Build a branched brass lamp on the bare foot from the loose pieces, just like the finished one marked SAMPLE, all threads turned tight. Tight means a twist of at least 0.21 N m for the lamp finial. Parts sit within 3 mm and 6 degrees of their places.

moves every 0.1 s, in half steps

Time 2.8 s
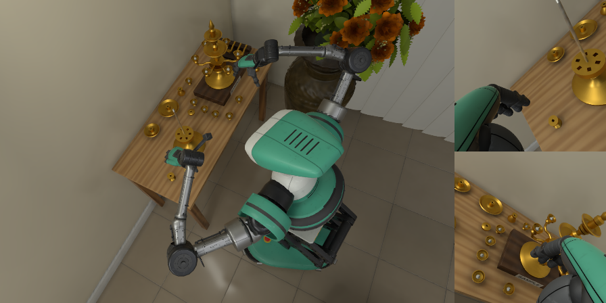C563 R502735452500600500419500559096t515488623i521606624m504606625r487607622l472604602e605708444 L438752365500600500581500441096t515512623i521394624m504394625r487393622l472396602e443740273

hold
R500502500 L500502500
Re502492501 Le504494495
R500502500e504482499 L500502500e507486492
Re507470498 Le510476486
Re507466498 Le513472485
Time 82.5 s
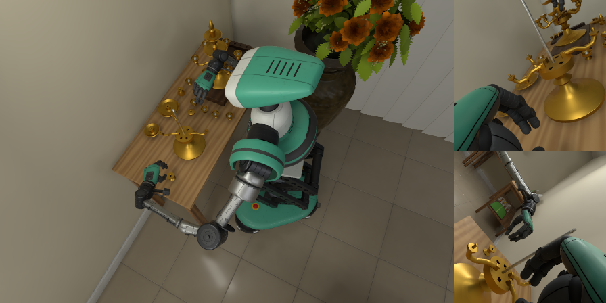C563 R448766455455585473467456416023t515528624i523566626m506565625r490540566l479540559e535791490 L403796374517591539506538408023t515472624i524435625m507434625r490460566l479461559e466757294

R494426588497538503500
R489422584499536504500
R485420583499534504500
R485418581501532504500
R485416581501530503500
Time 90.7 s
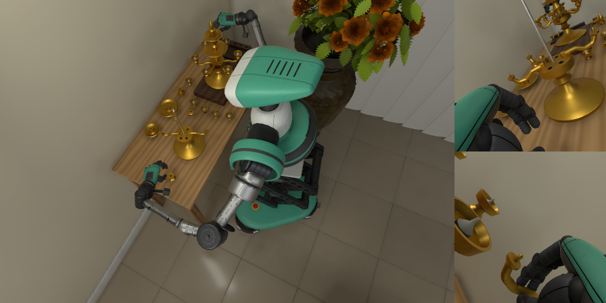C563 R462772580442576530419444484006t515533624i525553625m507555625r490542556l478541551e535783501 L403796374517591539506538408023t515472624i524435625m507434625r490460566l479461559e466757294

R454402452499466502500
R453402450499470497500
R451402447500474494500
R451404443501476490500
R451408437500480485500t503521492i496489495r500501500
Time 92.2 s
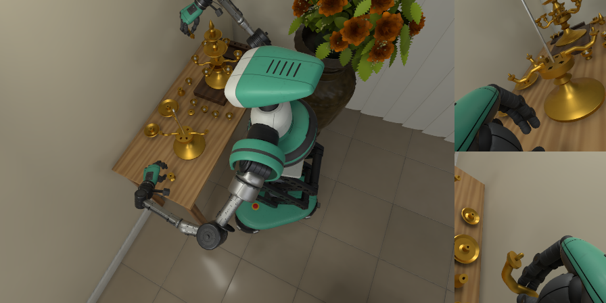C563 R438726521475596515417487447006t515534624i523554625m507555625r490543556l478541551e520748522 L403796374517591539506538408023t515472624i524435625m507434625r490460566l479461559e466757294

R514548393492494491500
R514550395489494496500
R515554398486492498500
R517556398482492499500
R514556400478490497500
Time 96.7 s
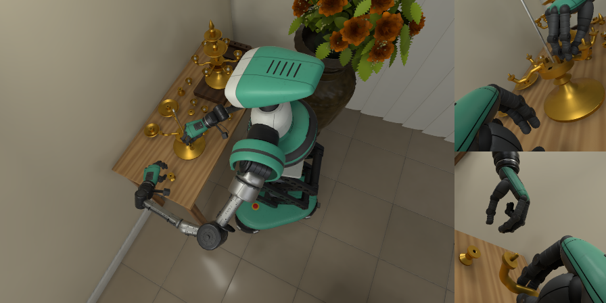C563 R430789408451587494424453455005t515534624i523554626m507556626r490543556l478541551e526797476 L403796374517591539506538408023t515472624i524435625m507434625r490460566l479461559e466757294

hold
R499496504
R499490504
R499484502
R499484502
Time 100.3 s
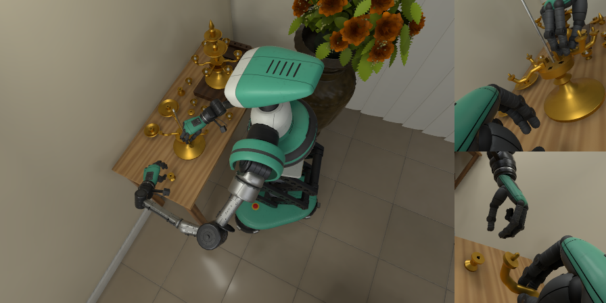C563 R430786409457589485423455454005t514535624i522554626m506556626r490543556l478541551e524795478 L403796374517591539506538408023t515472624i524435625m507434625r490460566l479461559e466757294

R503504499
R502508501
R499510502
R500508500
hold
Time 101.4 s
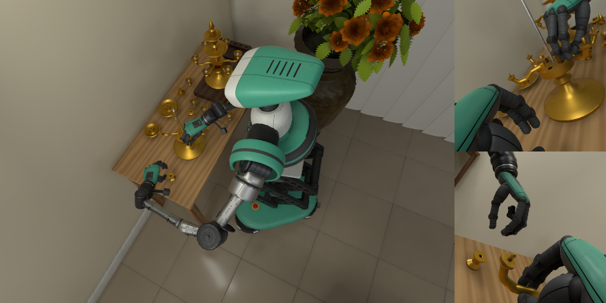C563 R431789408456589484423454456005t514535624i522554626m506556626r490543556l478541551e526796478 L403796374517591539506538408023t515472624i524435625m507434625r490460566l479461559e466757294

hold
hold
R499494502
R499488502
R499484502
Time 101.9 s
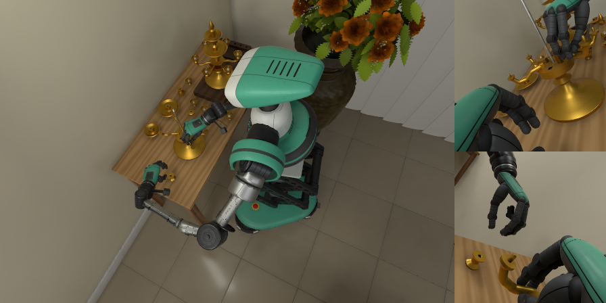C563 R431788409456589484423454456005t514535624i524553625m507556626r490543556l478541551e526796478 L403796374517591539506538408023t515472624i524435625m507434625r490460566l479461559e466757294

R500484500
R501488498t506519494m499492497
hold
hold
hold
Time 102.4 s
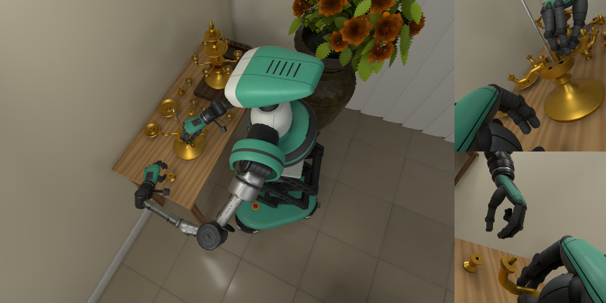C563 R430786409456589484423454456005t514534624i524553625m507556626r490543556l478541551e524796478 L403796374517591539506538408023t515472624i524435625m507434625r490460566l479461559e466757294

R502498501499506497500
R500498500497510495500
R500496500497514495500
R499498502497516495500
R499500502499512497500t506520493
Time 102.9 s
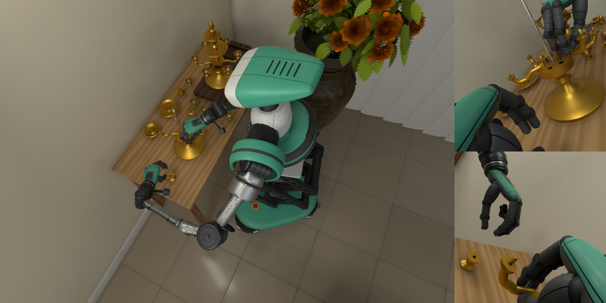C563 R430786409458590486418456464005t514534624i524553625m507556626r490543556l478541551e524797473 L403796374517591539506538408023t515472624i524435625m507434625r490460566l479461559e466757294

R500504500499508497500
R500506500
R500508500
R500508500
R500508500500502500500
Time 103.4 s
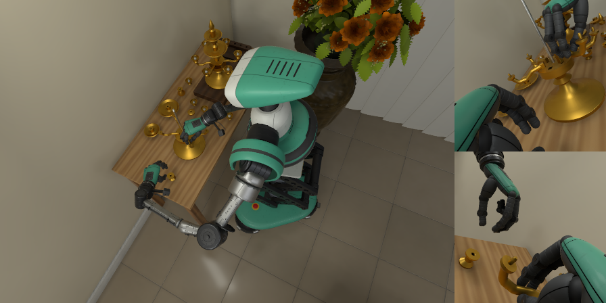C563 R430788409458590487416457467005t514534624i524553625m507556626r490543556l478541551e525798472 L403796374517591539506538408023t515472624i524435625m507434625r490460566l479461559e466757294

hold
hold
hold
R499492502
R501484503
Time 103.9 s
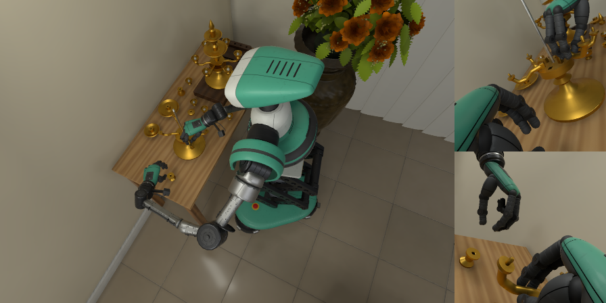C563 R430788409458590488416457468005t514534624i524553625m507556626r490543556l478541551e526798472 L403796374517591539506538408023t515472624i524435625m507434625r490460566l479461559e466757294

Rt506521493i496486494
hold
R501498498
hold
hold
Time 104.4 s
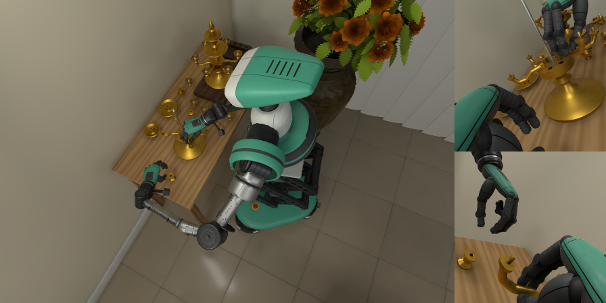C563 R430787409458590488416457468005t515534624i524554625m507556626r490543556l478541551e525798471 L403796374517591539506538408023t515472624i524435625m507434625r490460566l479461559e466757294

R500496500501496498500
R500494500500492494500
R497494501500492492500
R498496499500492492500
R498498499502492494500
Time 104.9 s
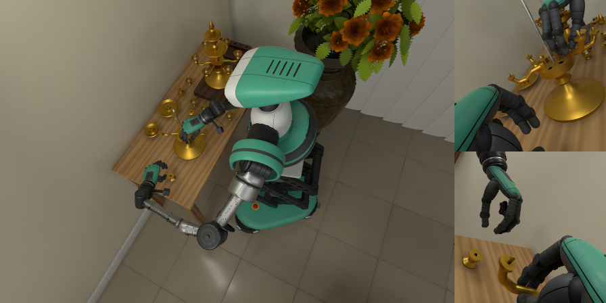C563 R430786409463592486416461463005t515534624i523554625m507556626r490543556l478541551e521797472 L403796374517591539506538408023t515472624i524435625m507434625r490460566l479461559e466757294

R500500500501494496500
R500504500
R500508500
R500510500
R500508500
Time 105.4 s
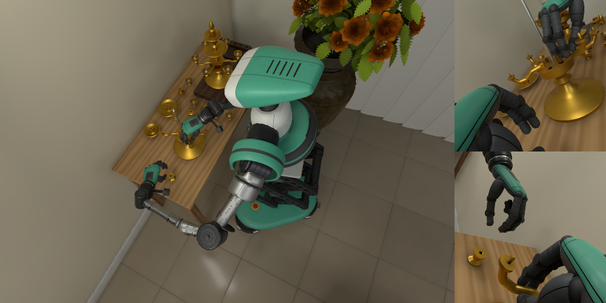C563 R430788409465593486416463461005t515534624i523554626m507556626r490543556l478541551e521796473 L403796374517591539506538408023t515472624i524435625m507434625r490460566l479461559e466757294

R502506501
hold
hold
R500498500
hold
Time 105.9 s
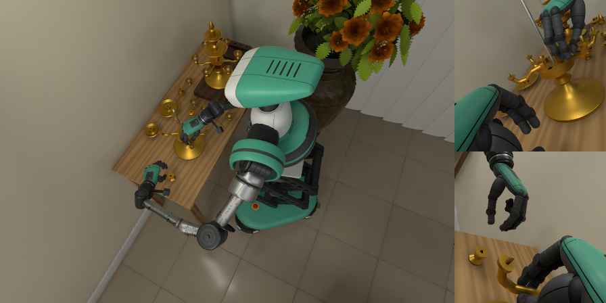C563 R430788409465593486416462461005t515535624i524554626m507556626r490543556l478541551e522796473 L403796374517591539506538408023t515472624i524435625m507434625r490460566l479461559e466757294

R500500500
R500504500
hold
R499504502
hold
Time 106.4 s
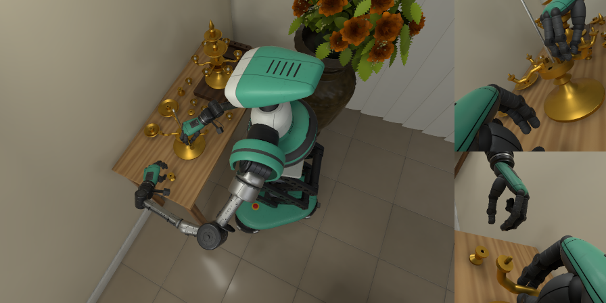C563 R430789409465593486416462461005t515535624i524554626m507555626r490543556l478541551e522796473 L403796374517591539506538408023t515472624i524435625m507434625r490460566l479461559e466757294

hold
hold
R499494502
R499488502
R499482502
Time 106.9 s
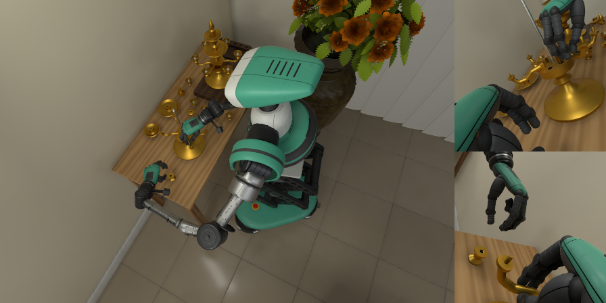C563 R430788409465593486416463461005t515535624i524554626m507555626r490543556l478541551e521796473 L403796374517591539506538408023t515472624i524435625m507434625r490460566l479461559e466757294

R500484500
R503488499
hold
hold
hold
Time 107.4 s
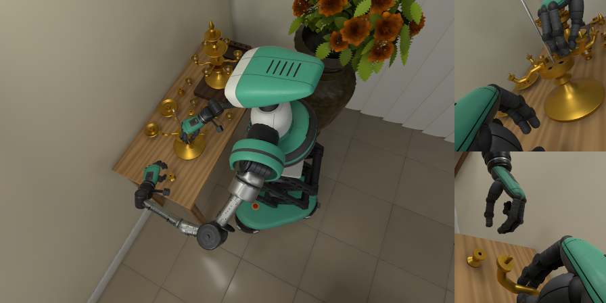C563 R430786409465593486416462461005t515535624i524554626m507555626r490543556l478541551e520796473 L403796374517591539506538408023t515472624i524435625m507434625r490460566l479461559e466757294

R499478489500504494500
R499464475502506488500e441486480
R499480448501510482500e419476483
R501520429503514476500e419468490
R501554423503516476500e438478479
